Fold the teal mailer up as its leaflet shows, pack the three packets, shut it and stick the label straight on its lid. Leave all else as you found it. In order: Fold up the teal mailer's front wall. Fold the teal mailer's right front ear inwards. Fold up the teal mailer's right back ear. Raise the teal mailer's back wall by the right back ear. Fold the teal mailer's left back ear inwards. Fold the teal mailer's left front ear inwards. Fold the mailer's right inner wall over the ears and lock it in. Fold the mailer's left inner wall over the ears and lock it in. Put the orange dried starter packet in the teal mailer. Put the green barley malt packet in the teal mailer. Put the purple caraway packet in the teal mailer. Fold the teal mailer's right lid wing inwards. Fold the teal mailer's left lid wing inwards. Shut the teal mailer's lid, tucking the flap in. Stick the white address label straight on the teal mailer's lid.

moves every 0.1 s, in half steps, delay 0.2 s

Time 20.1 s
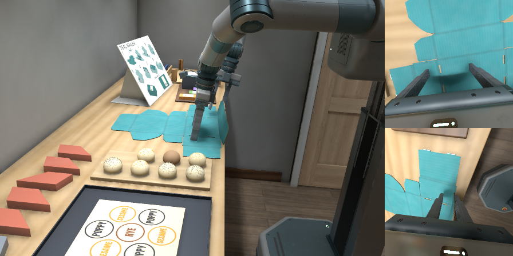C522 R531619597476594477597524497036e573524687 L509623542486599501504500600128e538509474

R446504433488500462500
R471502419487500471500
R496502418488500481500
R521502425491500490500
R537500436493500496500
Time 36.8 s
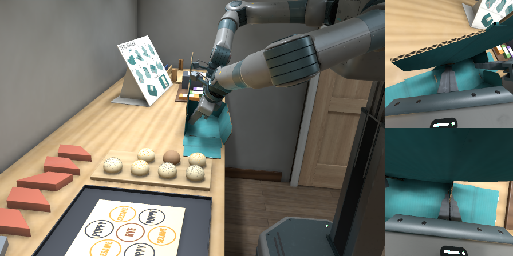C522 R513623586473596501505500600002e553521658 L505614545464576554527453584000e557533434

hold
hold
L536500489496498501500
L573504473492496502500
L600508451484492503500e539522457
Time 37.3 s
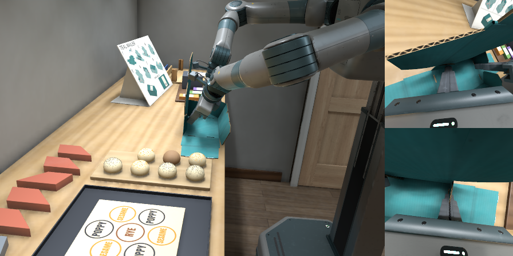C522 R513623586473596502506500600002e553521658 L504614545464576554527453584000e557533435

L595510429476486503500e534510460
L570514407470484503500
L549520387465482502500
L538522378463482503500
L543520380463482503500e527492466
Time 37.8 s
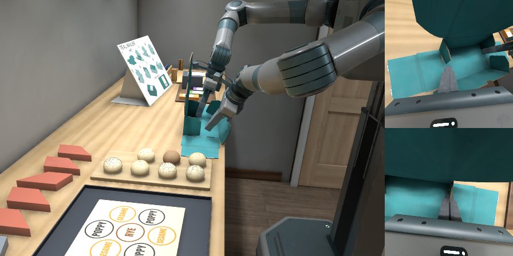C522 R513623586473596502505500600002e553521658 L521615534459581542522464591000e564536427

L564518401465482502500e516502485
L585516430467482502500e500516506
L597512476473486502500
L591510522482492501500
L552508566
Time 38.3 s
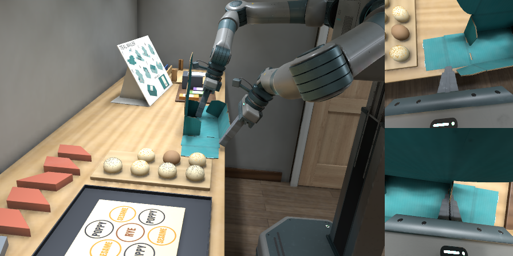C522 R513623586473596502505500600002e553521658 L535620510452587512508491599000e569536421

L506506588496498499500e435534595
L471504568
L451500530501500496500
L441500499507504488500
L434500489513508475500
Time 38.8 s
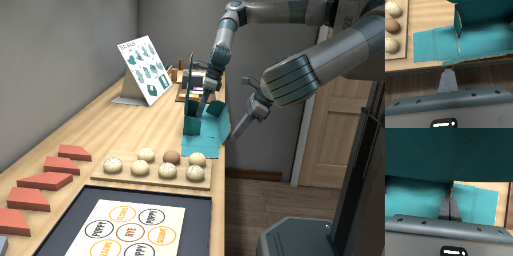C522 R513623586473596501505500600002e553521658 L540621522452588506506497600000e559544436

L439500498515508468500
L446498508514504464500e491444490
L455496518512502465500e482458510
L458496526510502464500e475462520
L461498543510502457500
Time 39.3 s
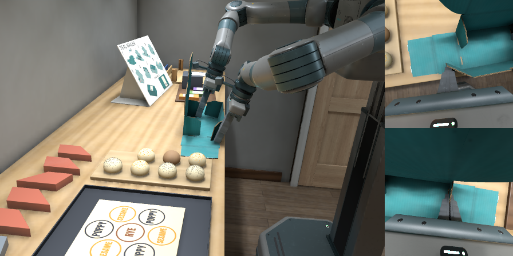C522 R513623586473596502506500600002e553521658 L529622521468594514508488599000e560535432

L463498564510502451500
L476496579507500454500
L494496581503500463500
L517498574502500479500
L532498563501500489500
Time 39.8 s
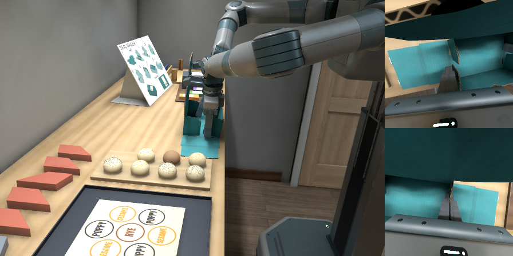C522 R513623586473596502506500600002e553521658 L521622531500598520504480598000e551530442

L539500546
L539500532
L531500518e496498507
L521500508
hold
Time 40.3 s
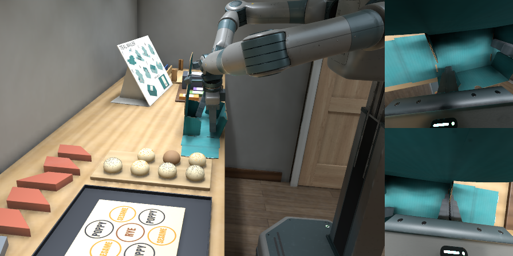C522 R513623586473596501505500600002e553521658 L527621544509597520502479598000e547532453

hold
hold
L502500501
hold
hold
